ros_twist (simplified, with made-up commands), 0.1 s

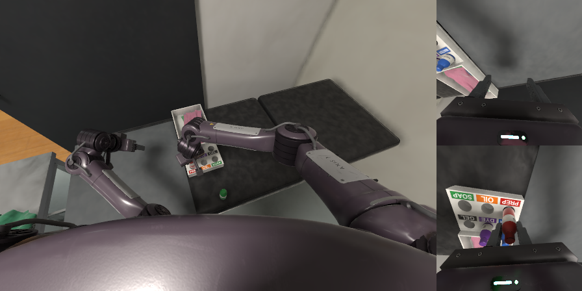R 452 135 108, 22 14 -96, -55 83 -1, 31. L 482 390 173, 42 -4 -91, 9 100 0, 78. Base. Camera 124 3 779, 52 0 -85, 1 -100 0

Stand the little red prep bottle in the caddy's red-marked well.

right_twist: {linear: {x: 0.000, y: 0.008, z: -0.033}, angular: {x: 0.00, y: 0.00, z: 0.00}}
right_gripper: {position: 0.029}
left_twist: {linear: {x: 0.000, y: 0.000, z: 0.000}, angular: {x: 0.00, y: 0.00, z: 0.00}}
left_gripper: {position: 0.078}
cmd_vel: {linear: {x: 0.000, y: 0.000}, angular: {z: 0.00}}
